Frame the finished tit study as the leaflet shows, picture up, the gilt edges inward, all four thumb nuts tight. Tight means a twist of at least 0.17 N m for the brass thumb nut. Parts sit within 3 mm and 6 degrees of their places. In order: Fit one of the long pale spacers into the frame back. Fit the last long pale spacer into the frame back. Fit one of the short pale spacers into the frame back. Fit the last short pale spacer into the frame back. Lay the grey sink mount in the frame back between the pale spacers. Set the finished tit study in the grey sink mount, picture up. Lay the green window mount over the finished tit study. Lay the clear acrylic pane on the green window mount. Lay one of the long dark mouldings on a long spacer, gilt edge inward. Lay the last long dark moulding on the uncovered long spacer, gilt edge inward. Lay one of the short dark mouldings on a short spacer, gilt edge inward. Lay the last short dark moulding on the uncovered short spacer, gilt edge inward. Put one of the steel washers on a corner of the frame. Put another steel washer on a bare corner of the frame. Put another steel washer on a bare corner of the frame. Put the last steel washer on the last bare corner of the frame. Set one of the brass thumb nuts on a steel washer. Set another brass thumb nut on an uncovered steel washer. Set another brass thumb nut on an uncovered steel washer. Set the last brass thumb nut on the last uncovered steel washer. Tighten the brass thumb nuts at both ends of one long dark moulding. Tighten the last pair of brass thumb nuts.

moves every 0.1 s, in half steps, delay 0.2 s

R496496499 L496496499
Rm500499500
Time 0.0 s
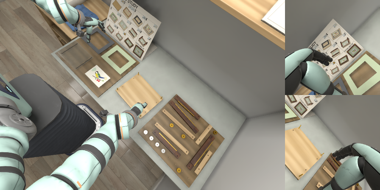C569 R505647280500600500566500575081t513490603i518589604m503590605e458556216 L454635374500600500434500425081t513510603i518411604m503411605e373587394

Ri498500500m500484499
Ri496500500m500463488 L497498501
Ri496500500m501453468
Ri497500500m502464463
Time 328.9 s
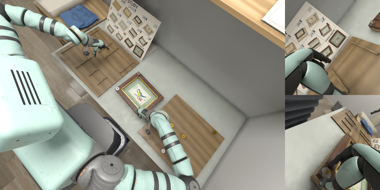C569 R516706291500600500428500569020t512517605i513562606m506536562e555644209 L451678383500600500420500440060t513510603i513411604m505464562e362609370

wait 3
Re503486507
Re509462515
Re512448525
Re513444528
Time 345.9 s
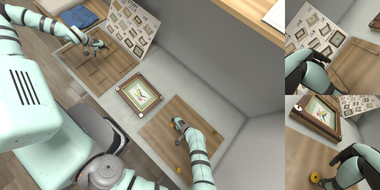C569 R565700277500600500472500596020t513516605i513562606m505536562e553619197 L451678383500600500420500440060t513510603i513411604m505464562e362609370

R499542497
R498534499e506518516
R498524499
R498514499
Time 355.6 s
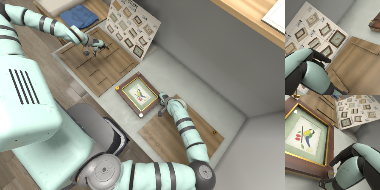C569 R550696305500600500472500596020t512516605i512562605m506536563e558622219 L451678383500600500420500440060t513510603i513411604m505464562e362609370

R558498416e489494437
R560498417e487496443
R560496417
R557498418
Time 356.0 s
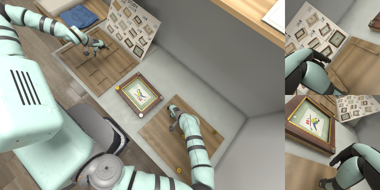C569 R563696287500600500472500596020t512516605i512562605m506536563e555620203 L451678383500600500420500439060t513510603i513411604m505464562e362609370

R560498417
R560498417
R556502419
R547516433
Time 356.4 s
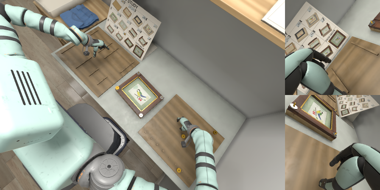C569 R575696271500600500472500596020t512516605i512562605m506536563e551619193 L451678383500600500420500440060t513510603i513411604m505464562e362609370

R535528451
R518520473
hold
hold
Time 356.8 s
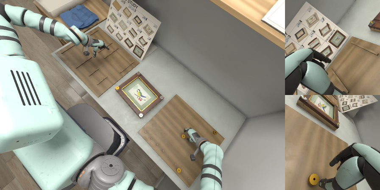C569 R583700260500600500472500596020t512516605i512562605m506536563e550621191 L451678383500600500420500439060t513510603i513411604m505464562e362609370

hold
R498496499
R498500499500498500500
R497518501500492500500
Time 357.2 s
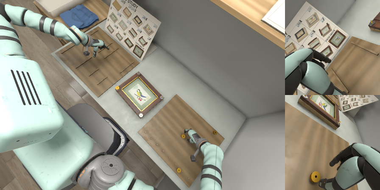C569 R583700260500600500472500596020t512516605i512562605m506536563e550621191 L451678383500600500420500440060t513510603i513411604m505464562e362609370

R497536501500486500500
R498540499500486500500
R500534500498488499500
R497524501e502530508
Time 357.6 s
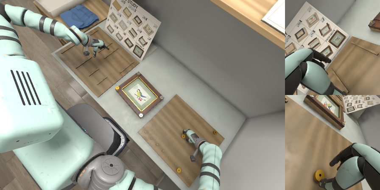C569 R583707260500600500464500593020t512516605i512562605m506536563e552626193 L451678383500600500420500440060t513510603i513411604m505464562e362609370

R496514499e497526498
R497510498501500498500
R498510499t500503500i500497500
R500506500t500506500i500495500
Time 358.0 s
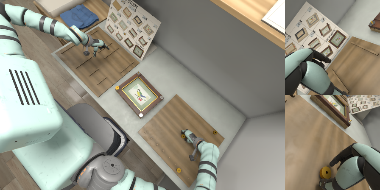C569 R583712260500600500461500592020t512516605i512562605m506536563e552631194 L451678383500600500420500440060t513510603i513411604m505464562e362609370

R500502500i500494500e501512503
Rt500505500i500494500e498512499
R497498498500500500500t500505500i500494500
Ri500498500
